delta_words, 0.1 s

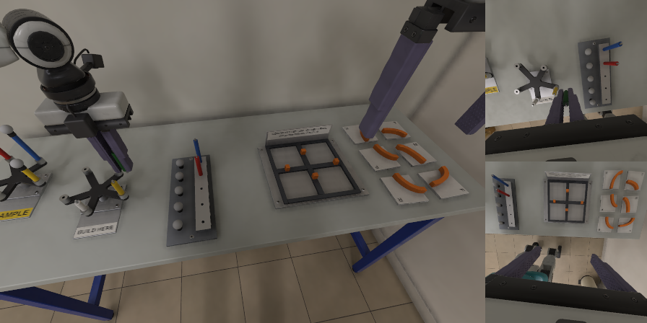R 237 182 226, 0 100 0, 100 0 6, 128. L -268 366 310, 1 100 0, 99 -1 16, 11. Base. Camera 516, 0 75 66, 100 0 0

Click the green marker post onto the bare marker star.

R down 1 tipaway 0 L left 52 up 6 near 8 tipaway 0 close 11 B500500500
